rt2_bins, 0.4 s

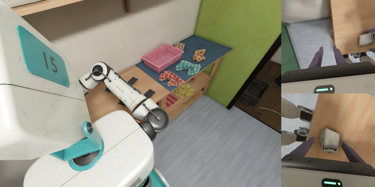R 399 80 44, 0 0 -100, 98 21 0, 114. L 418 340 172, 9 0 -100, 0 -100 0, 40. Base. Camera -134 -81 773, 56 -35 -75, -60 -79 -9

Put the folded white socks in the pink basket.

0 128 128 105 128 128 128 28 128 128 128 128 128 128 176 128 128 128
